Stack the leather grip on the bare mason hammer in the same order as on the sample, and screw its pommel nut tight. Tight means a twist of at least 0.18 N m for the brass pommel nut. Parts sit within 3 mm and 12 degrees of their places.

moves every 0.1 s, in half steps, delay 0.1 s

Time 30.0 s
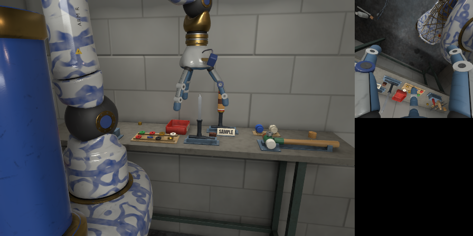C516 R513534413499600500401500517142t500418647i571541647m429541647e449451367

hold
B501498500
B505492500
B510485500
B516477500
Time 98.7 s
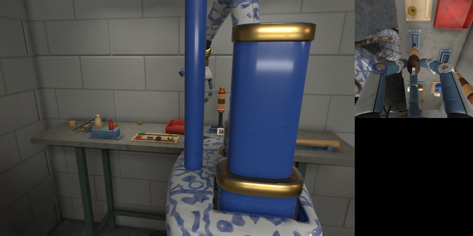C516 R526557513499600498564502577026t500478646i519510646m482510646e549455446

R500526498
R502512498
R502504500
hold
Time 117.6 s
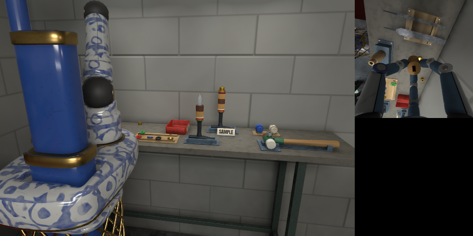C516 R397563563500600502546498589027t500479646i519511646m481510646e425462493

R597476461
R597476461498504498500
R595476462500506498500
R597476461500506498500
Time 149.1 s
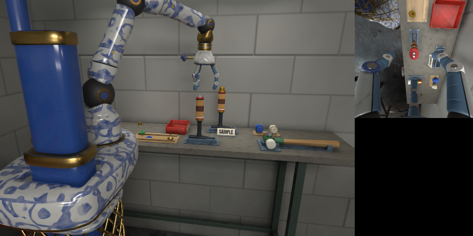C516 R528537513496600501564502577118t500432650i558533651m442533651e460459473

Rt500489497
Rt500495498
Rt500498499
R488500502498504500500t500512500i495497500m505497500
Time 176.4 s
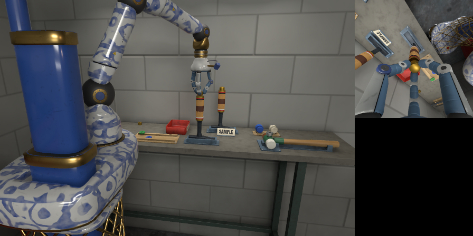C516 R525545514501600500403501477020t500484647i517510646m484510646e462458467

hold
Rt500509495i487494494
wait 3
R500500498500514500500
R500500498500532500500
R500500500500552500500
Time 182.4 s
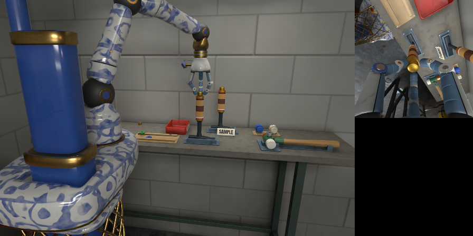C516 R525545514501600500583499555030t500477646i520511647m480511647e458458474

R500498500498396500500
R498498500498396500500
R498500500500396500500
R500500500500398500500
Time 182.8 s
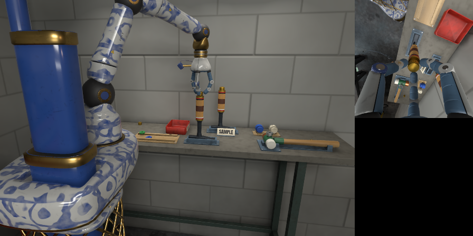C516 R525545514500600501518499598030t500477646i520511647m480511647e459458472

R500500500498398500500
R500500500498396500500
R500500500500396500500
R500500500500396498500
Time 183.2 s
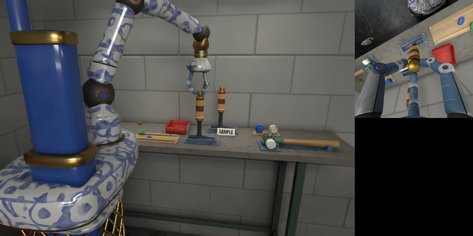C516 R525545514500600500442500581030t500477646i520511647m480511647e460458471

R500500500498396498500
R498498500498396500500
R500500500500398500500
R500500500500402500500
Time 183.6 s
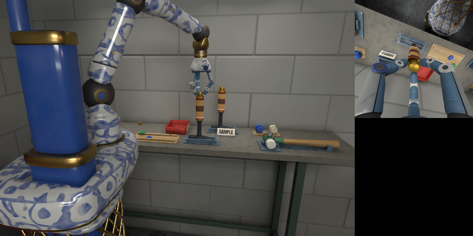C516 R525545514500600500401500515030t500477646i520511647m480511647e461458469

R500500498498418500500
R500500498498440500500
R500500500500468500500
R500498500502490500500
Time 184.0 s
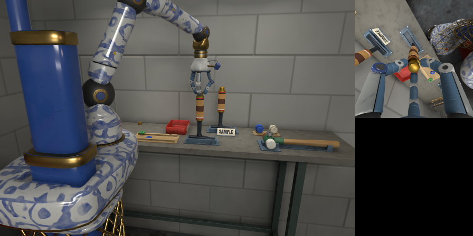C516 R525545514500600500405500469030t500477646i520511647m480511647e462458468

hold
R500500500
hold
hold
R498500500500504500500t500505500i495497500m504498500
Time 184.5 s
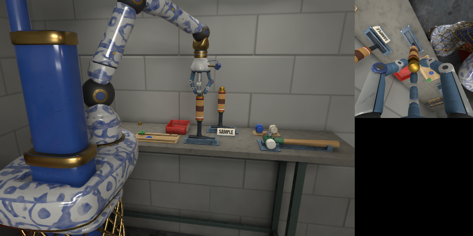C516 R525545514500600500405500469030t500477646i520511647m480511647e462458468

R498500500500510500500
R500500502500524500500t500505500i495497500m504498500
R500500502500542500500t500499500i499500499m505497500
R498500500500564500500t500503498i494497497m504497498
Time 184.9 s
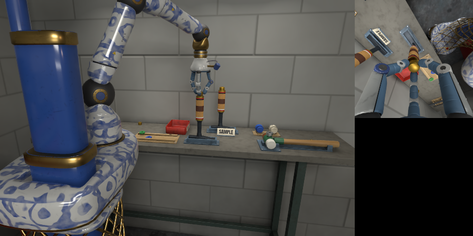C516 R525545514500600500402500482023t500481647i518509648m483510647e462458468

R500500500500582500500t500510496i486493493m511493494
R500500500500594500500t500516493i480489489m516490490
R500500500502600500500t500516492i479489488m517489489
R500500500502604500500
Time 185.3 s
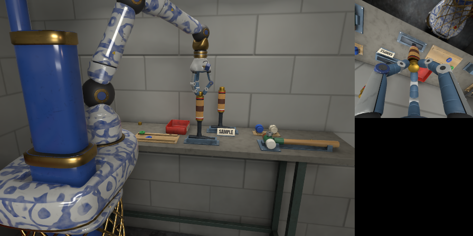C516 R525545514500600500411500545020t500481646i516509647m485509646e460458470

R500498500500604500500t500515493
R500498500502604502500i481489489
R498498500502604500500
R498498500500602500500
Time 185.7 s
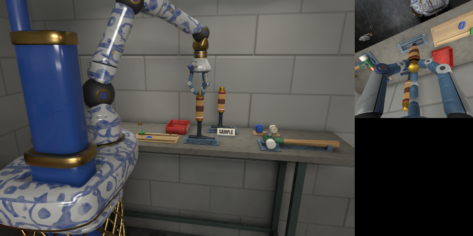C516 R525545514500600501471500596020t500481646i516509646m485509646e459458472

R498498500502604500500
R500498500502606500500e498500500
R500498500502604502500
R500500500502602502500
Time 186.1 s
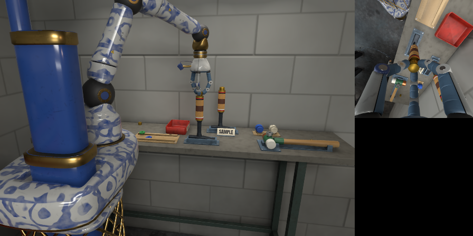C516 R525545514500600500548500588020t500481646i516509646m485509646e459458473

R498498500500604500500
R498498500500604500500
R500498500502602500500
R500498500502604500500
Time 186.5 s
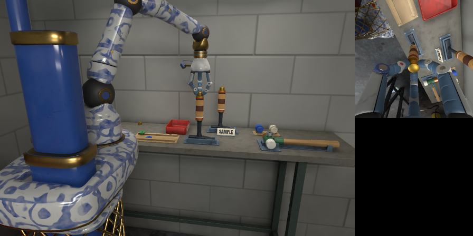C516 R525545514500600500596500527020t500482646i516509647m485509646e457458475

R498498500502604500500m516488489
R498498500500604500500
R500498500500604500500
R500498500502604500500
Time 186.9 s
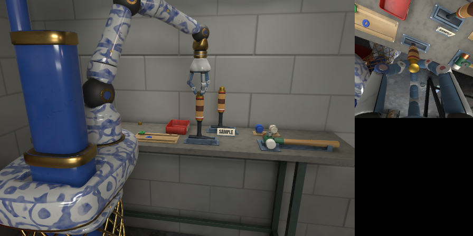C516 R525545514500600500587500450020t500482646i516509647m485509646e456459478

R500498498502604500500
R498498498500604500500
R498498500500604500500
R500498500502604500500
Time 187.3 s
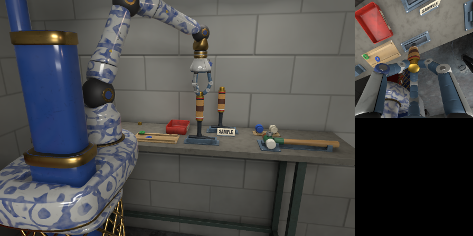C516 R525546514500600500525500403020t500482646i516509647m485509646e454459480

R500498500502602500500
R500498500500604500500
R500498500500600500500
R500498500500582500500
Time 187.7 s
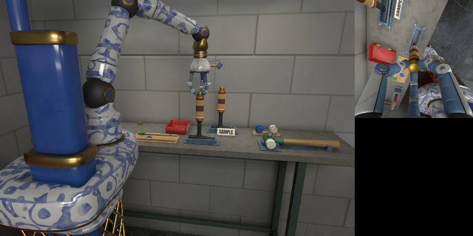C516 R525546514500600500448500415020t500481646i516509647m485509646e453460483

R500498500500560500500i482488489
R500498500500532500500
Rt500510495i487491493m511491493
hold
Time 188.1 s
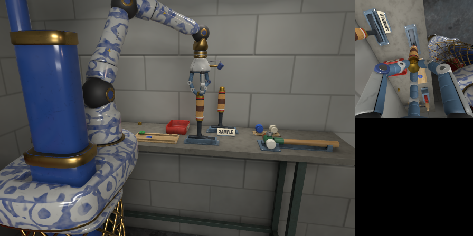C516 R525546514500600500420500440020t500481646i516509647m485509646e452461485

R500498500500500500500
Rt500511495
Rt500509496i490494495m508493495
R500498500500498500500t500503499i497498499m503498499
R500498500500494500500t500499500i501500500m499500500
R500498500500478500500t500499500i501500500m499500500
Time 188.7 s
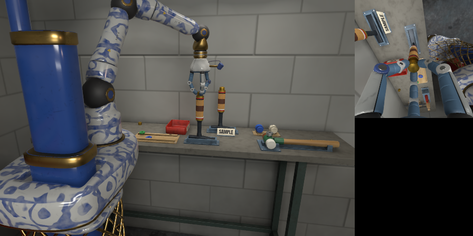C516 R525546514500600500421500439022t500480646i517509647m484509646e452460485

R500498500500458500500t500498500i501500500m499501500
R500500500498436500500t500498500i502501500m499501500
R500500500498418500500i502501499m499501499
R500500500500406500500
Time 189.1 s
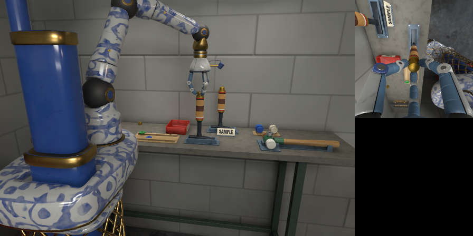C516 R525545514500600500450500413026t500478647i519510647m483510647e453460483

R500500500500398500500
R500500498500396498500t500501500m499501500
R500500500500396500500t500500499m498501501
R500498500498396500500t500500499
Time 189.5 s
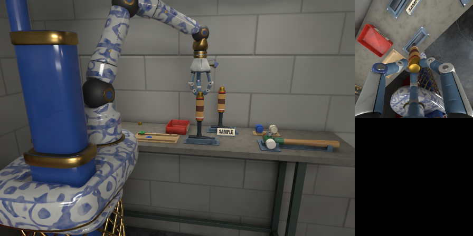C516 R525546514501600500525500403028t500478646i520511646m482511646e455459479

R500498500498398500500t500499500i500501500
R500500500498396500500
R500500500500394500500
R500500500500396500500
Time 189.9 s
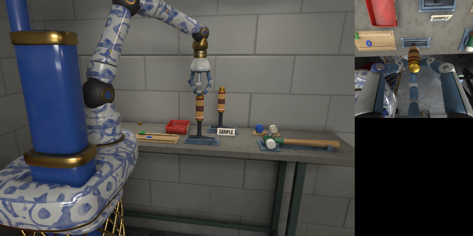C516 R525545514501600500587499451030t500477646i520511646m480511647e456459477

R500500498498396500500
R502500500498396500500
R502500500500396500500
R500500500500396500500
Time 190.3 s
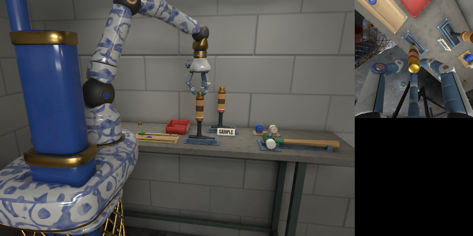C516 R525545514500600500596500528030t500477646i520512646m480511647e457458475

R498498500498396500500
R500498500498396500500
R500500500500396500500
R500500500500396500500
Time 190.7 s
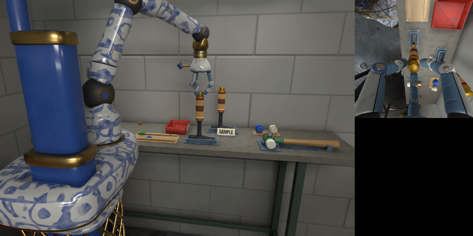C516 R525545514500600500546500589030t500477646i520512646m480511647e459458473

R500500500498396498500
R500500500498396498500
R500500500498398500500
R500500500498396500500
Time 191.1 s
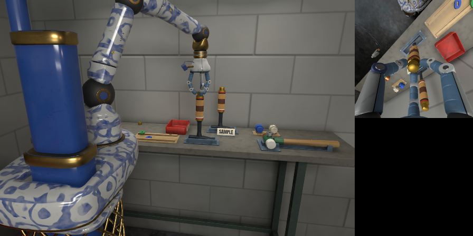C516 R525545514500600500469500595030t500477646i520512646m480511647e460458471

R500500500500396500500
R500498500500396500500
R500498500498396500500
R500500500498396500500
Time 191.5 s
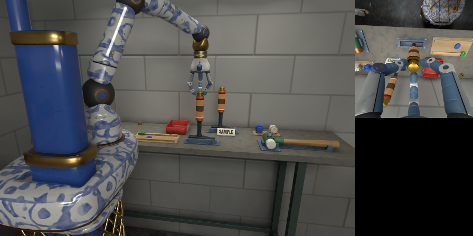C516 R525545514500600500410500543030t500477646i520512646m480511647e461458469

R500500500500400500500
R500500498500418500500
R500500500500440500500
R500500500500468500500
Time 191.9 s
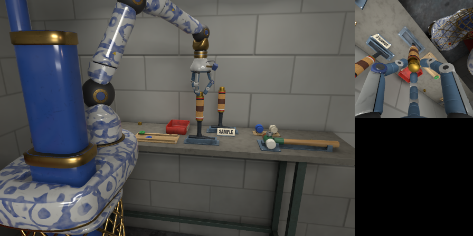C516 R525545514500600500403500477030t500477646i520512646m480511647e462458468

R500500500
hold
R500500500500500500500
hold
Rt500502500i498499500m503499500
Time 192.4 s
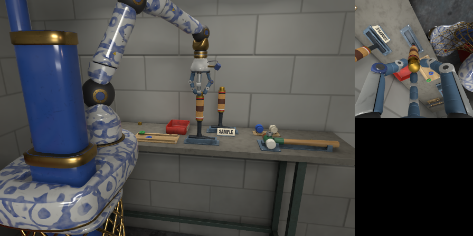C516 R525545514500600500405500468030t500477646i520512646m480511647e462458468

R500500500500504500500t500504500i496498500m504498500
R500500500500510500500t500504500m505497500
R500500500500524500500t500504500i496498500m505497500
R500498500500542500500t500501500i499499499m502499499
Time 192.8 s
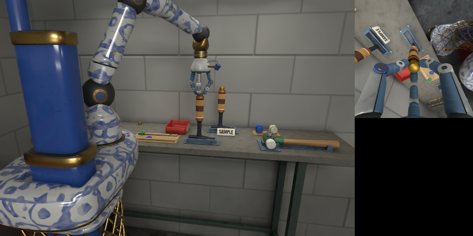C516 R525546514500600500404500474024t500480647i518510647m483510647e462458468

R500498500500564500500t500506497i492495496m508495495
R500500500502582500500t500511495i485491492m515491491
R500500500502594500500t500515493i481490489m518488489
R500498500500600500500t500514493
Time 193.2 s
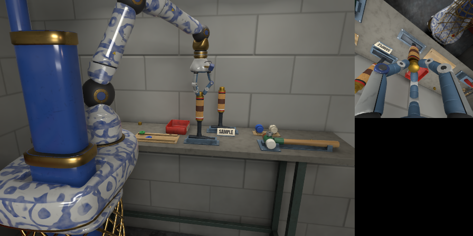C516 R525546514500600500404500527021t500481646i517509646m485509646e461458469

R500498500500604500500
R500498500502604500500i482491490
R500498500502604500500
R498498500500604500500
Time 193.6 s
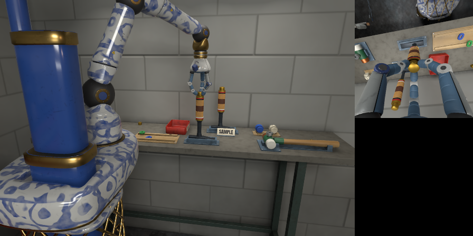C516 R525546514500600501451500587020t500481646i516509646m485509646e460458471

R498498500500604502500
R500498500502602500500
R500498500502604500500
R498498500502604500500
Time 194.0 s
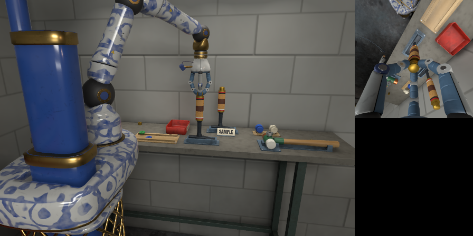C516 R525546514501600500528500596020t500482646i516509646m485509646e458458473

R498498500502602500500
R498498500502604502500
R500498500500604502500
R500498500500604500500e499500504
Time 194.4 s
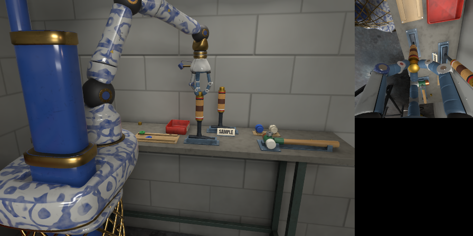C516 R525546514500600501588500547020t500482646i516509646m485509646e457459475

R500498500502604500500
R498498498502604500500
R498498500500602500500
R500498500500604500500
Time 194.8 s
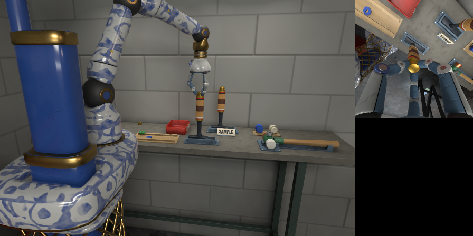C516 R525546514500600500595500470020t500482646i516509646m485509646e456459477

R500498500502606500500
R500498500502604500500
R500498500502604500500i482491490m516488489
R500496500502604500500
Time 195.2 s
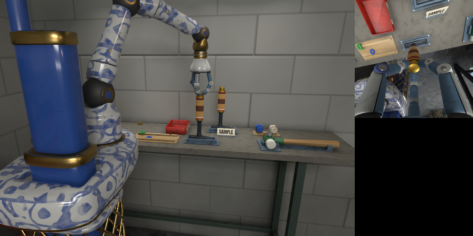C516 R525546514500600500544500410020t500482646i516509646m485509646e455459479

R500496500500602500500
R500498500500604500500
R498498500502604500500
R498496498502600500500
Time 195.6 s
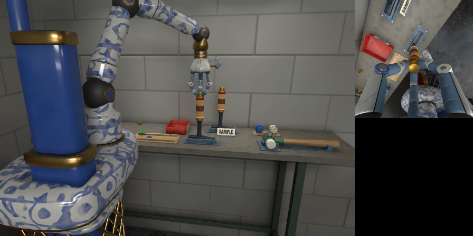C516 R525546514500600500467500405020t500482646i516509646m485509646e453460483

R500496498500584500500
R500498500500560500500
R500496500500532500500
R500496500500510500500
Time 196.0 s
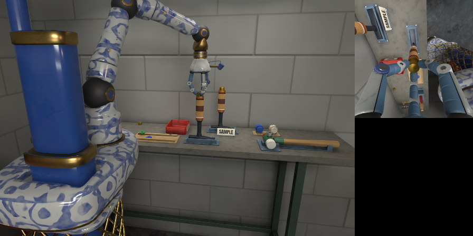C516 R525546514500600500422500437020t500482646i516509646m485509646e452461485

hold
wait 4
R500494498
hold
hold
